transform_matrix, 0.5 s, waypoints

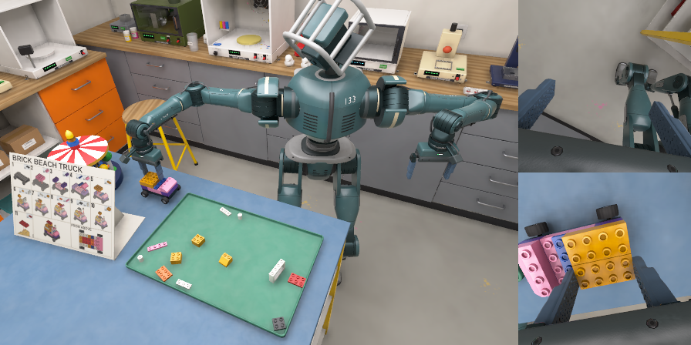R 187 -663 77, 0 0 -100, -34 -94 0, 62. L 249 328 148, 0 1 -100, 0 -100 -1, 110. Base. Camera 1116 -137 906, -75 -9 -66, -8 100 -5
right matrix: 0.941 -0.339 -0.002 0.187 -0.339 -0.941 -0.002 -0.663 -0.001 0.002 -1.000 0.077; gripper: 0.062
left matrix: 1.000 0.000 0.004 0.249 0.000 -1.000 0.007 0.328 0.004 -0.007 -1.000 0.148; gripper: 0.110
base: 0.000 0.000 0.000

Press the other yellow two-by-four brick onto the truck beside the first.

right matrix: 0.941 -0.338 -0.001 0.188 -0.338 -0.941 0.000 -0.663 0.000 0.001 -1.000 0.079; gripper: 0.051
